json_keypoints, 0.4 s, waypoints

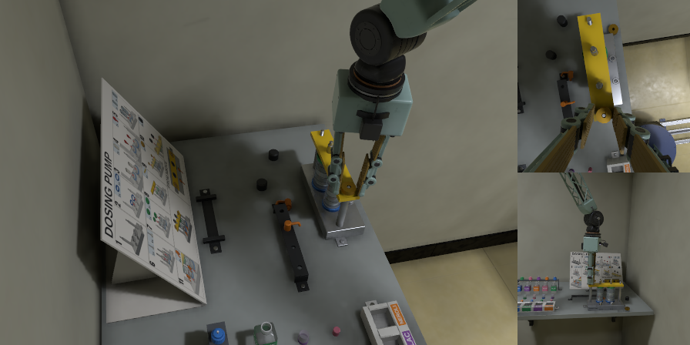R 312 -635 168, 0 0 -100, -96 29 0, 37. Base. Camera 658 -42 885, -18 -66 -73, -98 22 4
{"arm": {"points": [311.9, -634.8, 288.1, 338.8, -642.9, 168.0, 284.3, -626.4, 168.2]}, "base": [0.0, 0.0, 0.000]}

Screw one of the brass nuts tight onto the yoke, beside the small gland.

{"arm": {"points": [311.9, -634.7, 288.1, 329.7, -638.2, 168.0, 293.4, -631.2, 168.2]}, "base": [-0.1, 0.0, 0.000]}
